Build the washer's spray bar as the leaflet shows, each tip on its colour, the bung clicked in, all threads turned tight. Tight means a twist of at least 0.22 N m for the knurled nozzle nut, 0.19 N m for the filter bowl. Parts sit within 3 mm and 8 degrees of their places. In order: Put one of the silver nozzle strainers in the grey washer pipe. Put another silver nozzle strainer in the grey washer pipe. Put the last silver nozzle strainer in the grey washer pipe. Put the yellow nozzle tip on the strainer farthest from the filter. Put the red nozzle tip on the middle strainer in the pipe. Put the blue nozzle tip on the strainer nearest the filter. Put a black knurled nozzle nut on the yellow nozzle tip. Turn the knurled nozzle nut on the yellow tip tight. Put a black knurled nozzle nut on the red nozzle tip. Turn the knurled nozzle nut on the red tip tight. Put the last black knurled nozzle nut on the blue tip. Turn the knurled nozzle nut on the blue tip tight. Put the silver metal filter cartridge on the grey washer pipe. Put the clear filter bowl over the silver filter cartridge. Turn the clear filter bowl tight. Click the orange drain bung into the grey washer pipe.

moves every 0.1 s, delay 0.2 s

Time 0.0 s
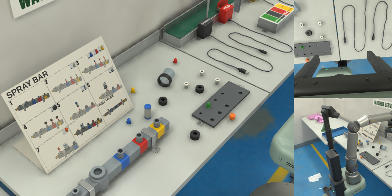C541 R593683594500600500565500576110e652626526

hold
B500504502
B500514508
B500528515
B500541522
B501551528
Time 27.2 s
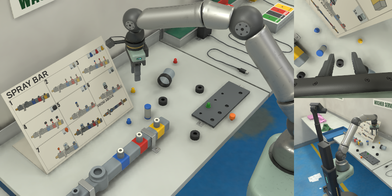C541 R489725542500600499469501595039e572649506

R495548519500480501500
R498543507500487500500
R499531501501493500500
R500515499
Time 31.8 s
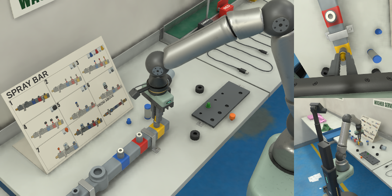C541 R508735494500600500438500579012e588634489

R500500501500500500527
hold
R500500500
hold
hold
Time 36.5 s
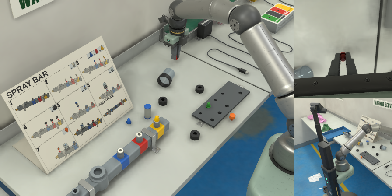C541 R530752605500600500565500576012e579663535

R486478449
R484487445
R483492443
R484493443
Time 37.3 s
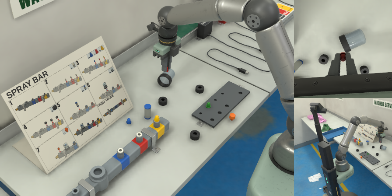C541 R517735559500600501565500576012e582643508

R484494443
R484493444
R484493444
R483493443
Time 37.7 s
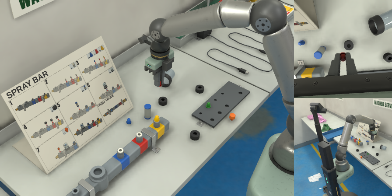C541 R510732534500600501565500576012e584638496

R483493443
R483494443
R483494443
R484495444
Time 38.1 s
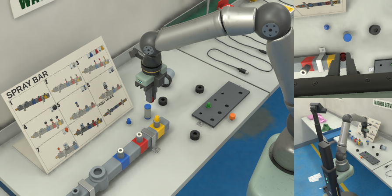C541 R503729508500600500565500576012e584636487

R484497443
R486502452
R491509469
R495510485
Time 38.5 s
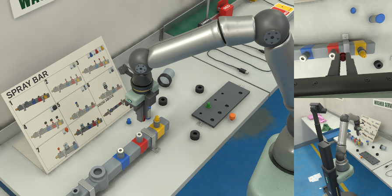C541 R495727483500600501565500576012e581637480

hold
R500501499
hold
hold
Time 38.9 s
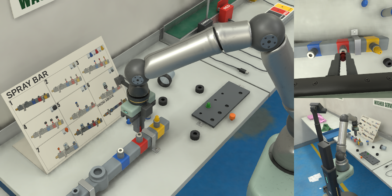C541 R493730477500600500565500576012e578639477

R500506501
R500511501
R500511500
R500509500
R500506500
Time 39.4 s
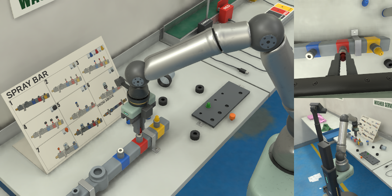C541 R494732477500600500565500576012e577639477

hold
hold
hold
R500500500500500500527
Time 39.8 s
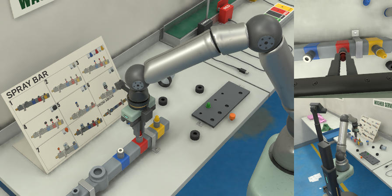C541 R494735477500600500565500576012e576640478

hold
hold
hold
hold
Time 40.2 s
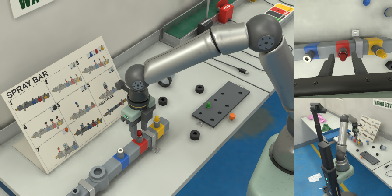C541 R494735477500600500565500576039e576640478

hold
R500486501
R498475506
R493483523
R487500541
R485515549
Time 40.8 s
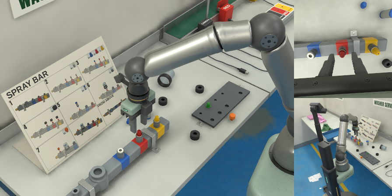C541 R493729479500600500565500576039e578639478

R486525548
R486531547
R487532543
R492528529
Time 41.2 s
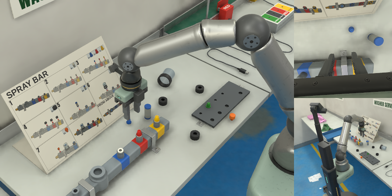C541 R487735498500600500565500576039e571644485

R496522515
R498512506
hold
hold
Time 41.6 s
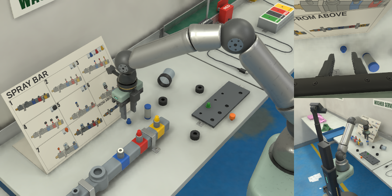C541 R483748511500600500565500576039e563651492

hold
R501509500
R501518500
R500520500
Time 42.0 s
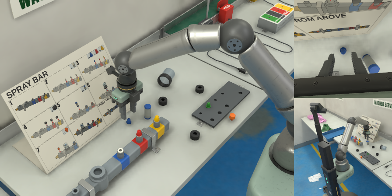C541 R483748512500600500565500576039e563651492

R500517500
R500510500
hold
hold
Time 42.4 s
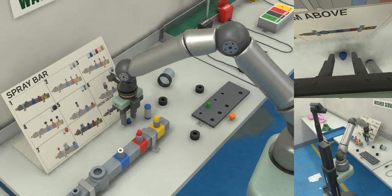C541 R483756512500600500565500576039e560654493

R500500500500500500471
hold
hold
hold
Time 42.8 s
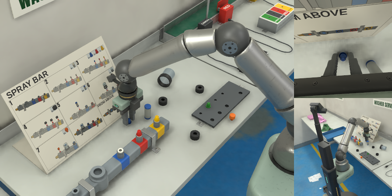C541 R483757512500600500565500576024e560654493

R500497499
R500486497
R499475492
R498469476
R497468460
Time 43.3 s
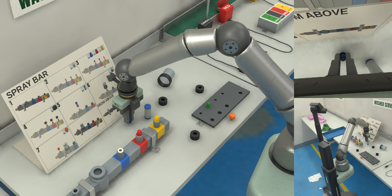C541 R483754511500600500565500576012e561653492

R496470451
R495474448
R495478447
R496479446
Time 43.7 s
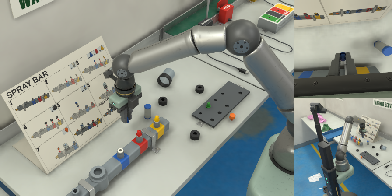C541 R482740496500600500565500576012e565648485

R496481446
R496484448
R497494462
R498505478
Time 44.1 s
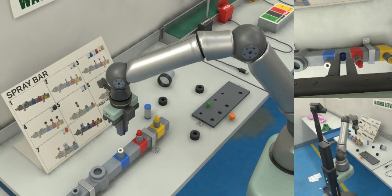C541 R480731471500600500565500576012e567646475

R499506491
hold
R500500500
hold
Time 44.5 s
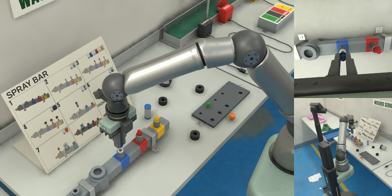C541 R479730460500600500565500576012e566647470

hold
hold
R500505500
R500510500
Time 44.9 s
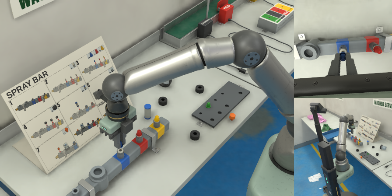C541 R479730460500600500565500576012e565647470

R500512500
R500510500
hold
R500502500
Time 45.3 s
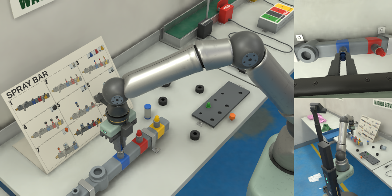C541 R479734460500600500565500576012e565648470

hold
R500500500
R500500500500500500527
hold
R500500500
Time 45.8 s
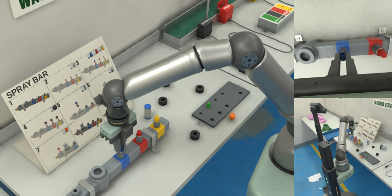C541 R479735460500600500565500576012e564648470

hold
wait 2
R501486501500500500516
R503473506
R510474523
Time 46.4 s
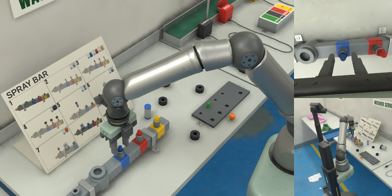C541 R479735460500600500565500576040e564648470

R518483541
R523494550
R524504551
R523509552
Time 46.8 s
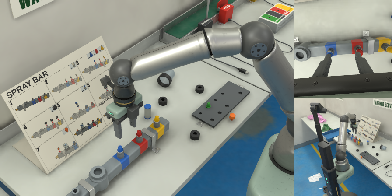C541 R485725473500600500565500576055e571643474

R523510552
R523510552
R523510552
R524511552
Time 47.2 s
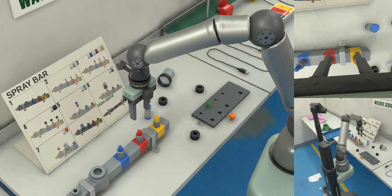C541 R495729496500600500565500576055e578638482

R524511552
R523512551
R523514551
R521521547
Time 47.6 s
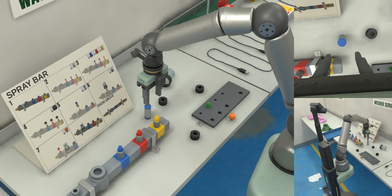C541 R505733516500600500565500576055e583637489

R519527542
R512528526
R504524509
R500514500
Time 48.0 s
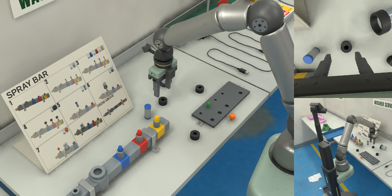C541 R514742537500600500565500576055e582639498

R500505500
hold
hold
R500508500
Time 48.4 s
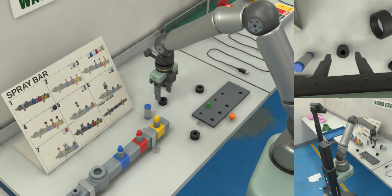C541 R515749540500600500565500576055e580641500

R500517500
R500519500
R500515500
R500509500
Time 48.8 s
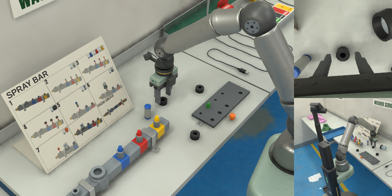C541 R515754540500600500565500576055e578642501

hold
hold
hold
R500500500500500500471
hold
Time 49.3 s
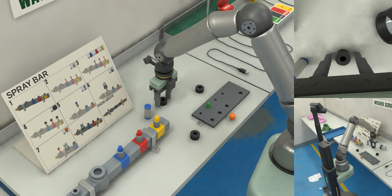C541 R515757540500600500565500576055e577644502

hold
hold
R500498500
R500487499500498500500
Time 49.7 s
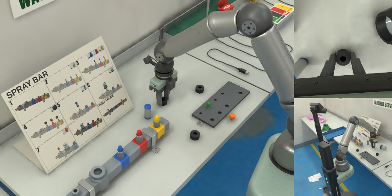C541 R515757540500600500565500576034e577644502

R500475498500493500500
R500474496500476500500
R499477493500459500500
R498480489500453500500
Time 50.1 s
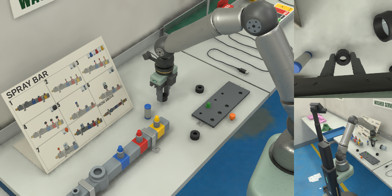C541 R515750539500600500557500582034e579642501

R498482486500452500500
R497484484500451500500
R497485482500452499500
R497487481500452499500
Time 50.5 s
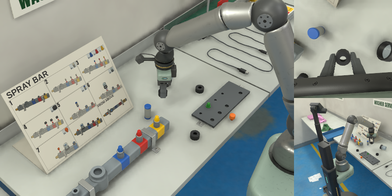C541 R514741534500600500488500599034e585638500

R497488480499451500500
R497489480499451500500
R497490480500452500500
R497491479500452500500
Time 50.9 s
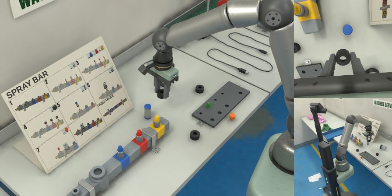C541 R513735525500600500423500564034e589636500

R497491478500452500500
R497491479500452500500
R497492479499451500500
R496492478499451500500
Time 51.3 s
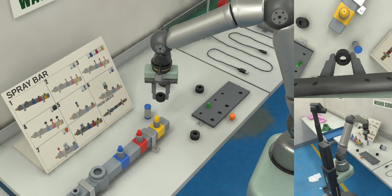C541 R512731516500600500400500495034e592635499

R496492478500452500500
R497492478500452500500
R497493479500452500500
R497495479499453500500
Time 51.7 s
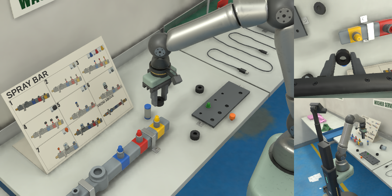C541 R510728506500600500431500428034e593635499

R497496479499456500500
R497501483500468501500e498504511
R498506487500483501500e497506515
R499506493499493500500e497505510
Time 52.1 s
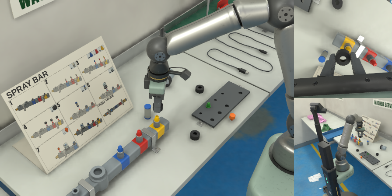C541 R509725496500600500493500400034e594635500

hold
hold
R500500500
hold
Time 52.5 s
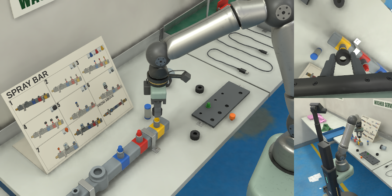C541 R508727494500600499503499400034e593637504

hold
R500510500501500500500e496504507
R500520500e493508515
R500522501e492510518
R500518500e494509516
R500510500e496506509
